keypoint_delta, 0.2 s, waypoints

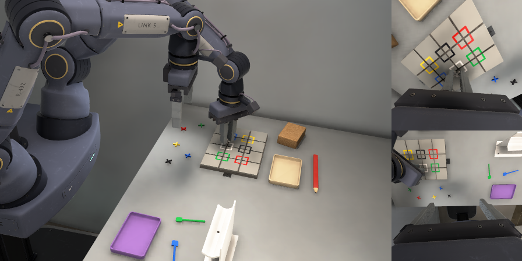R -14 551 912, 0 100 0, -20 0 -98, 110. L 115 716 1038, 0 100 0, -85 0 -53, 15. Camera 755, 2 56 83, 100 -3 0

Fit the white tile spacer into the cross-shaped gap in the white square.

R500500500500500500500500500 L500505493512500509487500491
